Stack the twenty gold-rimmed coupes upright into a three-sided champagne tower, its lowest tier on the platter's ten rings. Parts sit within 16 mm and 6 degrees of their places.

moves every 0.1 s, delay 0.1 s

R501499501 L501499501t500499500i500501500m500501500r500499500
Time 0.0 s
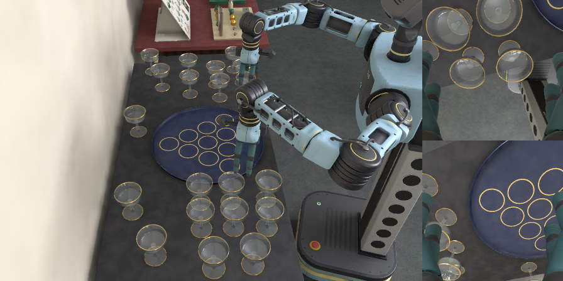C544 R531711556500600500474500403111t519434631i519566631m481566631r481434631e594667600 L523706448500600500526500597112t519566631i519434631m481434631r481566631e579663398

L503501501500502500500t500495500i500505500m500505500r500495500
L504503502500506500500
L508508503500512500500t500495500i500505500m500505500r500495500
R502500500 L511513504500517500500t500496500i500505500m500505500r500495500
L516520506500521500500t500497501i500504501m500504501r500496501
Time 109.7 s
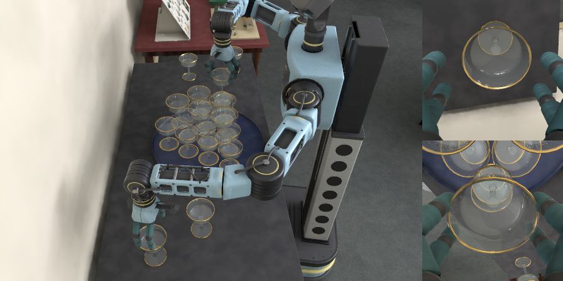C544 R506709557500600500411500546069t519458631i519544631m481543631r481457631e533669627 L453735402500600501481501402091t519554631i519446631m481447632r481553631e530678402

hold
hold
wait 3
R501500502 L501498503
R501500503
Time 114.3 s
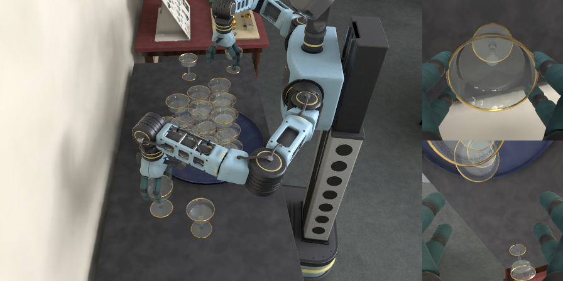C544 R508706578500600500411500545090t519447631i519553631m481553632r481447631e547670638 L458716429499600500476499403071t519543631i519456631m481457631r481543631e529675403

R513519563 L515463568500505499500
R513521562 L515463568501505499500
R512522562 L515464568501505499500
R512522561 L515464568501504500500
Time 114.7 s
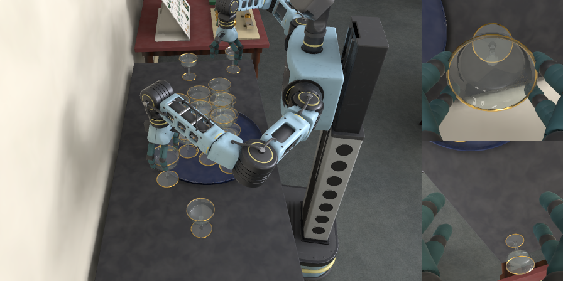C544 R511711597500600499411500545090t519447631i519553631m481553632r481447631e565674646 L462705450499600499471499404071t519543631i519456631m481457631r481543631e523671407

R512521561 L515465568500504500500
R512521561 L516466568500504500500e472476533
R513521561 L516467569500505500500e475469536
R513521561 L516469569501505500500e478464539
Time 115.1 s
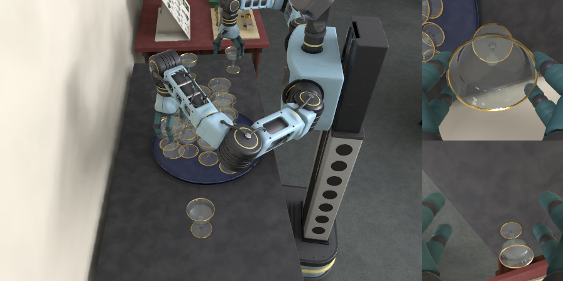C544 R514718616500600500411500545090t519447631i519553631m481553632r481447631e581676648 L466694470499600499467499406071t519543631i519456631m481457631r481543631e515667415

R513521561 L516471570501505500500e481463543
R512521560 L516474570501504500500e483464546
R512521560 L517478571501504500500e484469550
R512521560 L517482572501504500500e484475554
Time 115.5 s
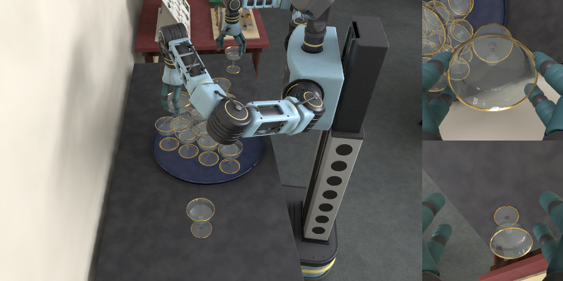C544 R517724632500600499411500545090t519447631i519553631m481553632r481447631e592675647 L470687489499600499463499407071t519543631i519456631m481457631r481543631e508656428

R512521559 L518487573501504500500e485481557
R511519555 L517491570501504500500e488485556
R510517549 L517496565501504500500
R508514540 L514498554
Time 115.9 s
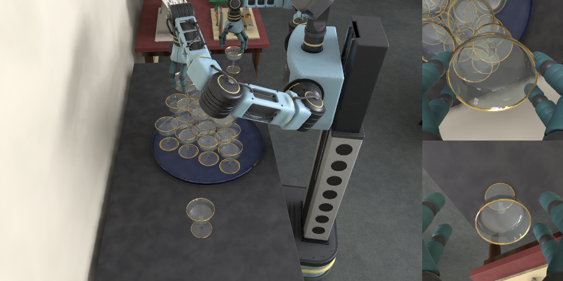C544 R521731652500600499411501545090t519447631i519553631m481553632r481447631e597675646 L475682514500600499459499409071t519543631i519456631m481457631r481543631e503649444

R506510530 L511500541501502500500
R505506519 L507500527501502500500
R503503510e499503501 L504500514
Re500504501
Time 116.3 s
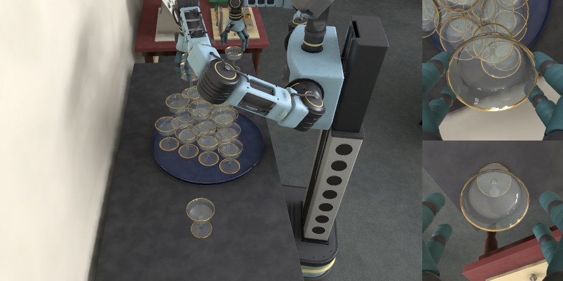C544 R523735662500600500411500545090t519447631i519553631m481553632r481447631e598675646 L478682527500600499457499410071t519543631i519456631m481457631r481543631e502647456

hold
hold
hold
hold
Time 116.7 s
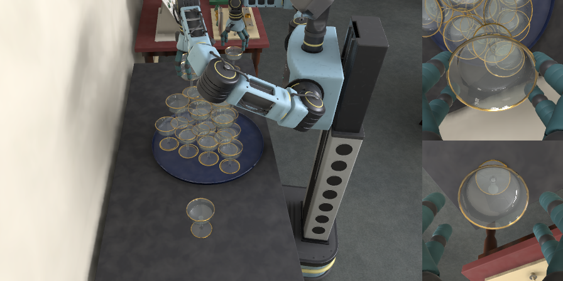C544 R523735663500600500411500546090t519447631i519553631m481553632r481447631e598676646 L479682528500600500456500410071t519543631i519456631m481457631r481543631e502647458

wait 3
R500498497 L501500497
L501500496
R500498497
hold
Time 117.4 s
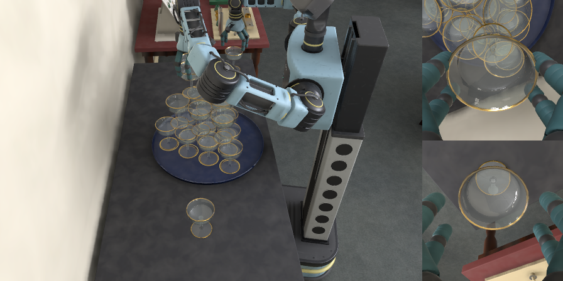C544 R523735663500600500411500546090t519447631i519553631m481553632r481447631e598676646 L479682528500600500456500410071t519543631i519456631m481457631r481543631e502647458

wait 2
R501503499 L501502499
R501507499 L501505499
R501513499499500501500 L501510499
R501517500 L501513499
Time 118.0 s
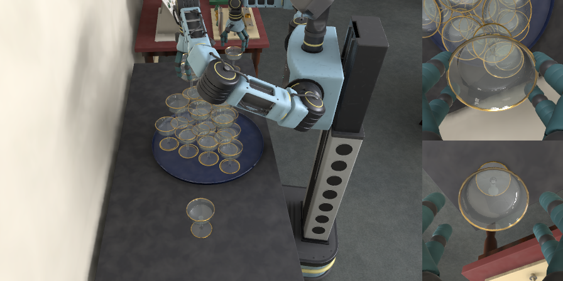C544 R523736662500600500411500545090t519447631i519553631m481553632r481447631e598676646 L479683528500600500456500410071t519543631i519456631m481457631r481543631e502648457

R501518500 L501514499
R501518499500500500500 L501513499
R501515499 L501511499
R501512499 L501509499
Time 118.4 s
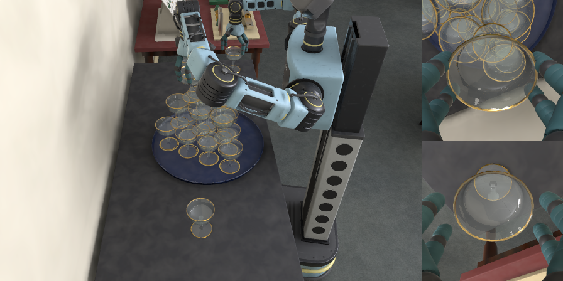C544 R523741662500600499411500545090t519447631i519553631m481553632r481447631e597676646 L479687528500600500456499410071t519543631i519456631m481457631r481543631e501649456

R501509499 L500507499e500501499
R501506499 L501505499
R501504499
hold
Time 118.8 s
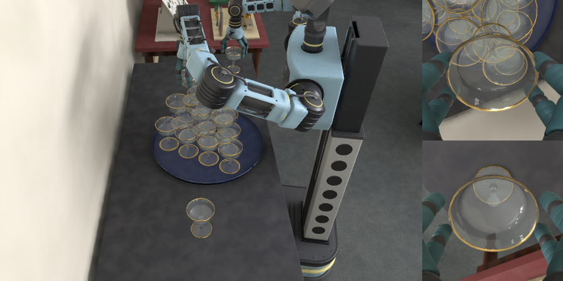C544 R523745662500600499411500546090t519447631i519553631m481553632r481447631e597676646 L478690528500600500456500410071t519543631i519456631m481457631r481543631e500650456

L501500498
hold
hold
Rt500512500i500489500m500489500r500511500 Lt500495500i500508500m500507500r500493500
Lt500501500i500501500m500501500r500501500
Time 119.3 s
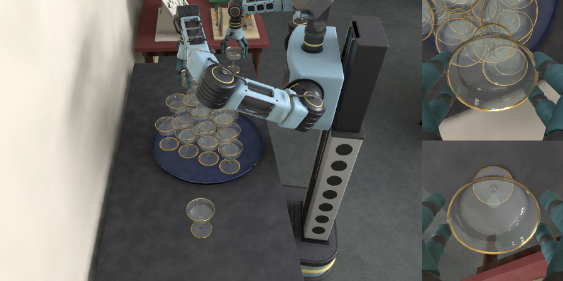C544 R523746662500600499411500546090t519447631i519553631m481553632r481447631e597676646 L478690528500600500456500410071t519543631i519456631m481457631r481543631e501650456

Rt500505500i500490500m500490500r500511500 Lt500502500i500498500m500498500r500502500
Rt500501500i500496500m500497500r500504500 Lt500504500i500496500m500496500r500504500
Rt500505500i500490500m500492500r500509500 Lt500509500i500491500m500490500r500509500
Rt500510500i500484500m500485500r500516500 Lt500510500
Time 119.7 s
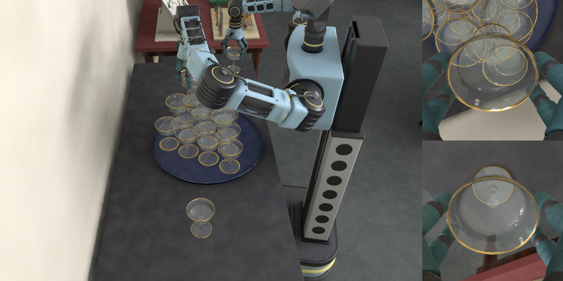C544 R523746662500600499411500546074t519455631i519545631m481544632r481455631e597676646 L478690528500600500456500410075t519545631i519454631m481455631r481546631e501650456

Lt500506500i500495500m500494500r500506500
hold
R501495499i500485499 L501497499
R501490499 L501492499
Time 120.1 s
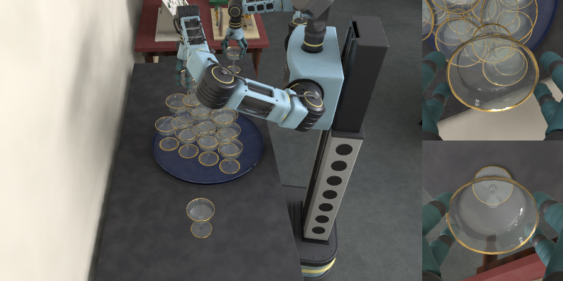C544 R523746662500600499411500546070t519458631i519544632m481543632r481456632e597676646 L478690528500600500456500410091t519554631i519447631m481447632r481553631e501650456

R500480498 L501484498
R500469495 L501475497
R499459487 L502469489
R497452474 L503466474e508486485
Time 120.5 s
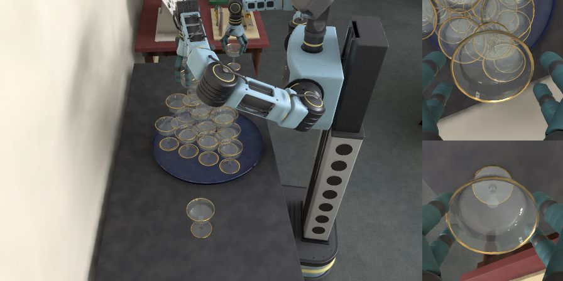C544 R523741662500600499411500546070t519457631i519544631m481543632r481456632e597676646 L478686528500600500456500410091t519554631i519447631m481446632r481554631e501649456

R495450461 L504471458500501500500e513484468
R493452450500501500500 L505480444500503499500e516488455
R492455443 L506491437500504499500
R491458439 L507502434500504499500
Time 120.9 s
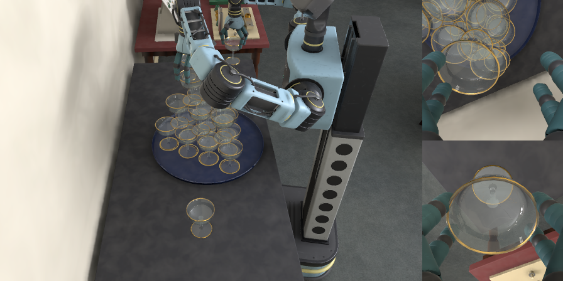C544 R521727653499600500411500546070t519457631i519544631m481543632r481456632e598675646 L479677518499600500455500411091t519554631i519447631m481446632r481554631e504645449

R490460438500501500500 L507512435500504500500
R490461436 L507521436500504500500
R490461436 L507528438499504500500e521524447
R490462435 L506534441499504499500e524525450
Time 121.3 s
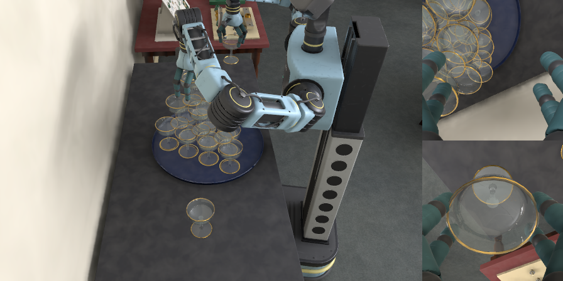C544 R518713632499600500412499547070t519457631i519544631m481543632r481456632e592675647 L481680496499600501451501413091t519554631i519447631m481446632r481554631e509649431

R490462435500501500500 L506538443499505499500
R490462435 L506540444499505499500
R490462435e444486495 L506540445500505500500
R490463435 L507541446500504500500
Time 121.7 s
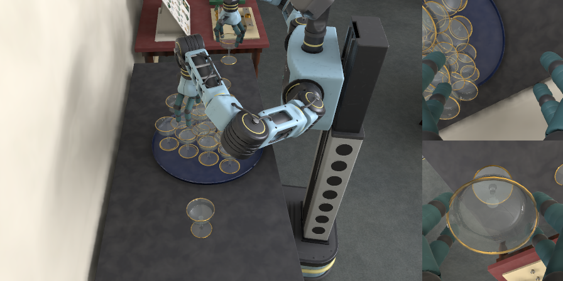C544 R514701613499600500412499548070t519457631i519544631m481543632r481456632e579674648 L482692479500600500447500415091t519554631i519447631m481446632r481554631e517657416

R490463435499501500500 L507541446500504500500
R490464434e440474480 L507542447499504499500
R490467433e444467475 L506542448499504499500
R490470432e451458470 L506543448499504500500
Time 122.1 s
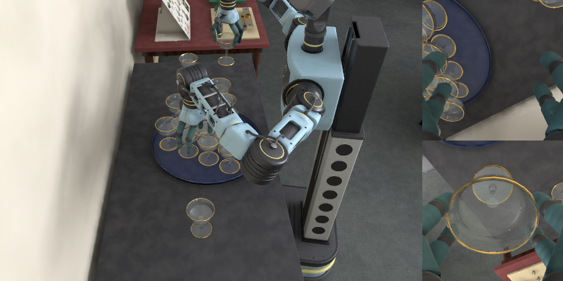C544 R511692596499600500412499548070t519457631i519544631m481543632r481456632e561668644 L484703464500600501443501418091t519554631i519447631m481446632r481554631e528666404

R490475430500501500500e455455465 L507543448499504500500
R489480429e457458460 L507543448499505500500
R489486428 L507542449499505500500
R488491428500501500500 L506542449500504500500
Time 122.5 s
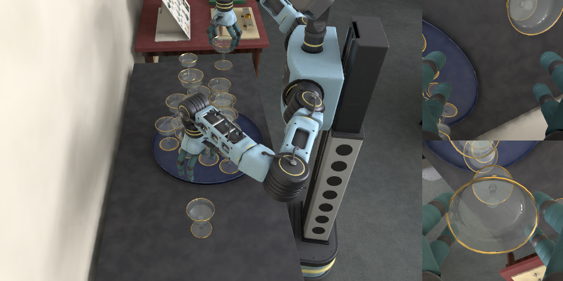C544 R507683572500600501413499549070t519457631i519544631m481543632r481456632e546656635 L486718446500600501439501421091t519554631i519447631m481446632r481554631e541674397

R489495431499501500500 L506539452500504500500
R490498436 L506535457499503500500
R492499447 L506528465499503500500
R495500460499501501500 L505521474
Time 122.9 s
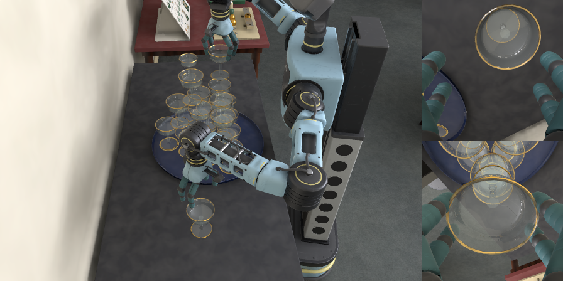C544 R504681551500600501413500550070t519457631i519544631m481543632r481456632e534648620 L487730432501600501436501423091t519554631i519447631m481446632r481554631e553678394

R497500474 L504513483
R499500486
hold
L501500500
